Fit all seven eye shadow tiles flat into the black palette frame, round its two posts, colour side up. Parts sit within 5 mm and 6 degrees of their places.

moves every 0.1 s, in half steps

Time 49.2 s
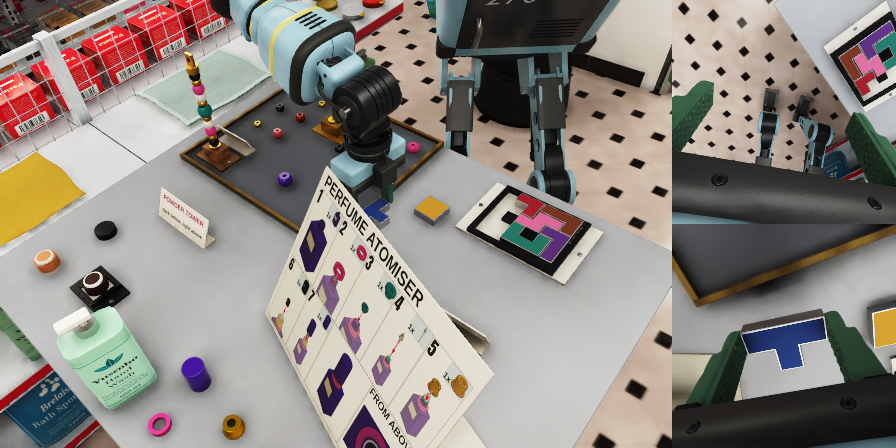C547 R506665410500600500576500566065e456592468 L618611406500600500400500504110e685575437

R629508528
R629510526502498500500e560500433
R631508522500494500500e570498430
R629504522500490498500e572500436
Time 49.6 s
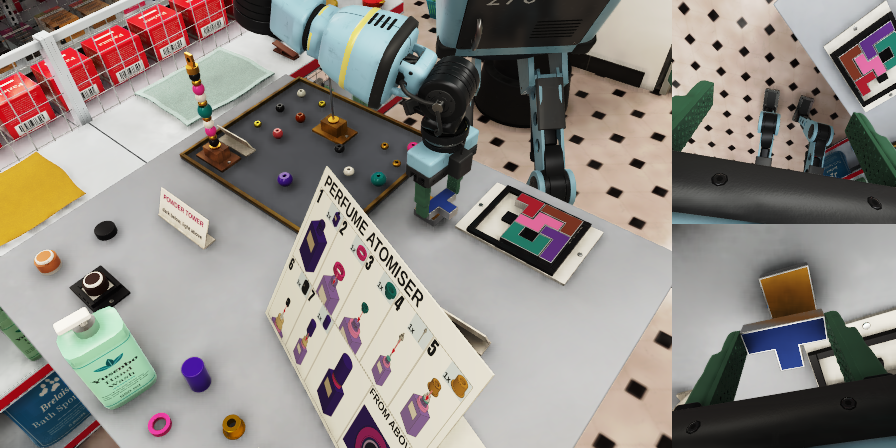C547 R534667415499600500574500568065e468591454 L618611406500600500400500504110e685575437

R627502521500488498500e580502439
R615502521500488498500e579502447
R597504522500488500500
R567506514
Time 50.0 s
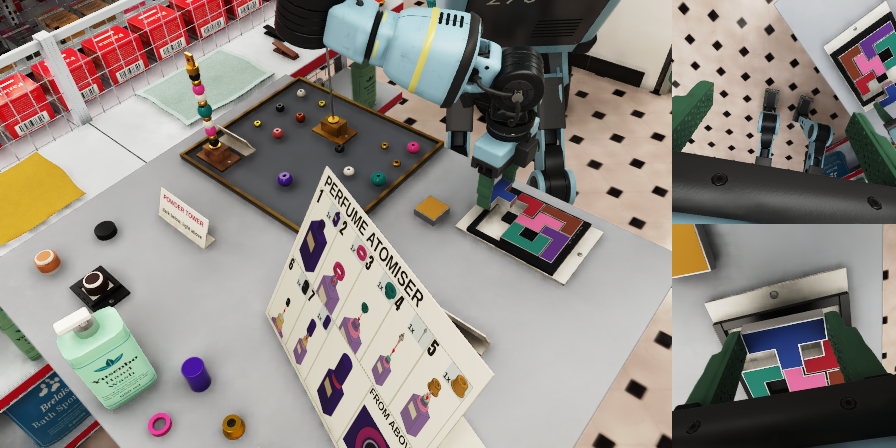C547 R557667420499600500567500574065e485592442 L618611406500600500400500504110e685574437

R540512508500496498500
R516512503
R504508502
R500504500
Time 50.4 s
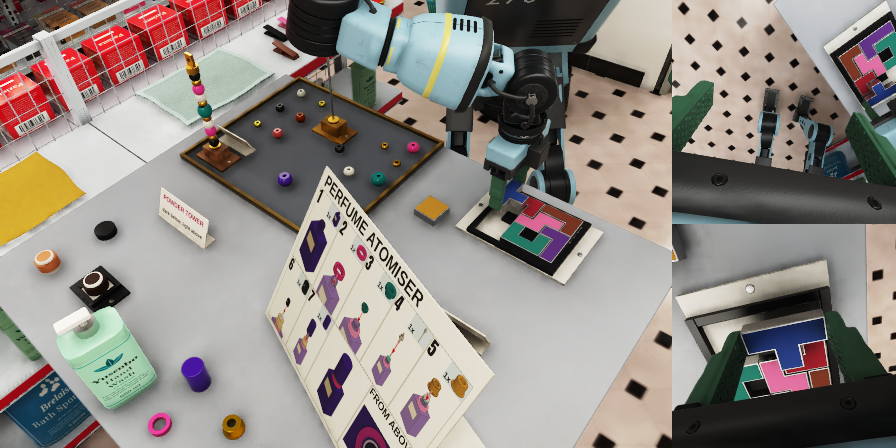C547 R560669420500600500567500574065e489594440 L618611406500600500400500504110e685575437

R500502500
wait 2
R500502500
R500504500
R500510500500498500500
